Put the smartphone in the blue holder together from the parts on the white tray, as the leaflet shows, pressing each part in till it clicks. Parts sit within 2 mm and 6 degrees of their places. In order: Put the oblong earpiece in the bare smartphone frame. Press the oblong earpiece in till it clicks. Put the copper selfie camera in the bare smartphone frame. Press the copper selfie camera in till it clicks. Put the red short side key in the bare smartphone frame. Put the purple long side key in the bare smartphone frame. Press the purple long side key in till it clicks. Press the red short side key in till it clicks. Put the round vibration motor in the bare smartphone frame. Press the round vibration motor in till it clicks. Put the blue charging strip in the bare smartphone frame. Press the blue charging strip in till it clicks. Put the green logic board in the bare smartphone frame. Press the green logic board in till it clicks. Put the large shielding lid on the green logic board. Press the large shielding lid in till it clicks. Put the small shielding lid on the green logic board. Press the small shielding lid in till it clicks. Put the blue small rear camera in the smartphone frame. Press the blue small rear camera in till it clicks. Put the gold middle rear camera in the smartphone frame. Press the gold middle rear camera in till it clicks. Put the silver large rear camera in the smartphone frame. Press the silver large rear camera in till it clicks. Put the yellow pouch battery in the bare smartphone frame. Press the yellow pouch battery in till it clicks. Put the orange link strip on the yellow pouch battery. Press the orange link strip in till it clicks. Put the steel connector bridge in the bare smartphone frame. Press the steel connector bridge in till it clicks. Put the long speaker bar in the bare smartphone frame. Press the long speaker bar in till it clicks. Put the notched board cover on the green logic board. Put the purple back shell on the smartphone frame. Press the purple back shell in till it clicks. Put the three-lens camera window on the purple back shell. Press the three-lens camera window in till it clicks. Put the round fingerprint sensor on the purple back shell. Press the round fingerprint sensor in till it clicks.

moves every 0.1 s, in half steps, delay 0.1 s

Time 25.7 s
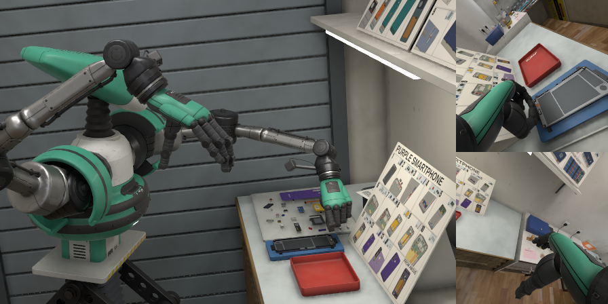C516 R480590549499600500597501475096t515488623i521606624m504606625r487607622l472604602e384584558 L554691706500600500492500600000t518460606i520449608m507456566r490458558l479459553e486629773

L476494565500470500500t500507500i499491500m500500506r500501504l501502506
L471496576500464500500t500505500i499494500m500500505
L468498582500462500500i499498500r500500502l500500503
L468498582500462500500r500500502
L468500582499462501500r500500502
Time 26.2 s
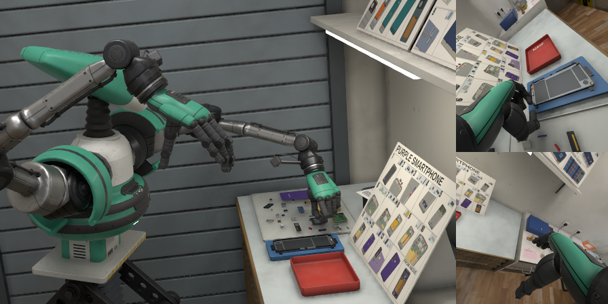C516 R480590549499600500597501476096t515488623i521606624m504606625r487607622l472604602e384584558 L549690723500600500467500594004t518467606i518439608m507457574r490459563l479461559e472626786

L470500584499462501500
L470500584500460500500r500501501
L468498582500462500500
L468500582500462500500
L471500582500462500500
